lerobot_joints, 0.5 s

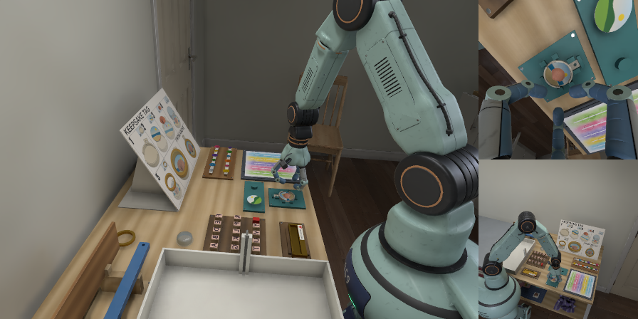R joints 60 32 122 14 23 -11, 190 -361 44, 0 0 -100, 48 -88 0, 37, tips 0 -27 132, 23 13 132, -23 14 132. Torso joints 296. Base. Camera 359 504 601, 1 -88 -48, -100 -4 6
{"j1.pos": 59.9, "j2.pos": 32.2, "j3.pos": 121.8, "j4.pos": 14.0, "j5.pos": 23.3, "j6.pos": -11.5, "grip.pos": 26, "thumb_x.pos": 0.0, "thumb_y.pos": -26.8, "thumb_z.pos": 132.3, "index_x.pos": 23.2, "index_y.pos": 13.1, "index_z.pos": 132.4, "middle_x.pos": -23.0, "middle_y.pos": 13.5, "middle_z.pos": 132.4, "t1.pos": 296.3, "forward.pos": 0.0, "left.pos": 0.0, "turn_left.pos": 0.0}

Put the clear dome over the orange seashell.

{"j1.pos": 54.7, "j2.pos": 27.7, "j3.pos": 129.0, "j4.pos": 5.7, "j5.pos": 11.6, "j6.pos": 0.7, "grip.pos": 39, "thumb_x.pos": 0.0, "thumb_y.pos": -34.3, "thumb_z.pos": 135.3, "index_x.pos": 31.2, "index_y.pos": 18.1, "index_z.pos": 136.4, "middle_x.pos": -31.0, "middle_y.pos": 17.5, "middle_z.pos": 136.4, "t1.pos": 296.3, "forward.pos": -0.1, "left.pos": -0.2, "turn_left.pos": 0.0}
